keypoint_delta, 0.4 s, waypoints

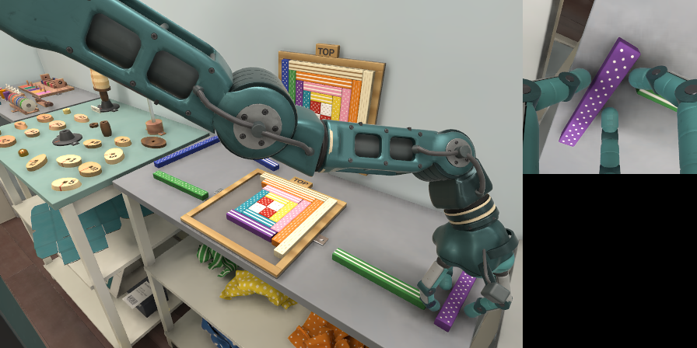R 289 448 343, 0 100 0, -72 0 70, 43, tips 0 -30 152, 26 15 153, -26 15 153. Base. Camera 472, -2 52 86, 100 3 0

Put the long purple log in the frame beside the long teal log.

R500507500480501517517501482t500505500i492495500m509494500 B500500500
